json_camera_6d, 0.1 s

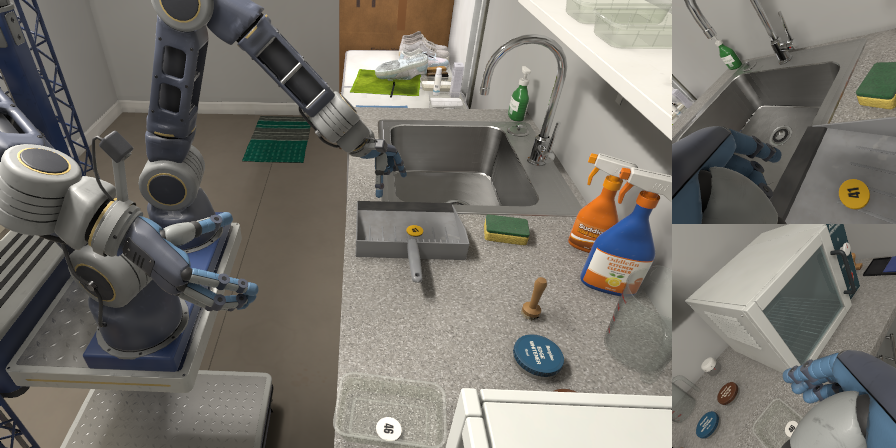R -116 35 547, 82 -4 58, 37 81 -46, 81, tips 13 -10 103, 18 89 104, 3 90 105, -11 90 102. L 122 -90 1037, 27 87 41, -60 49 -63, 61, tips 13 10 103, 13 -89 104, 5 -37 62, -8 -34 55. Camera 702, 0 -80 -61
{"right": {"position": [-0.116, 0.035, 0.547], "rotation": [0.447, -0.586, -0.676, 0.366, 0.809, -0.459], "gripper": 0.081, "thumb": [0.013, -0.010, 0.103], "index": [0.018, 0.089, 0.104], "middle": [0.003, 0.090, 0.105], "ring": [-0.011, 0.090, 0.102]}, "left": {"position": [0.122, -0.090, 1.037], "rotation": [0.751, 0.078, -0.656, -0.602, 0.487, -0.632], "gripper": 0.061, "thumb": [0.013, 0.010, 0.103], "index": [0.013, -0.089, 0.104], "middle": [0.005, -0.037, 0.062], "ring": [-0.008, -0.034, 0.055]}}

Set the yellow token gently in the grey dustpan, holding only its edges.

{"right": {"position": [-0.115, 0.035, 0.547], "rotation": [0.447, -0.586, -0.676, 0.367, 0.809, -0.460], "gripper": 0.081, "thumb": [0.013, -0.010, 0.103], "index": [0.018, 0.089, 0.104], "middle": [0.003, 0.090, 0.105], "ring": [-0.011, 0.090, 0.102]}, "left": {"position": [0.119, -0.091, 1.036], "rotation": [0.752, 0.080, -0.654, -0.602, 0.486, -0.633], "gripper": 0.061, "thumb": [0.014, 0.010, 0.104], "index": [0.013, -0.089, 0.103], "middle": [0.005, -0.037, 0.062], "ring": [-0.008, -0.034, 0.055]}}
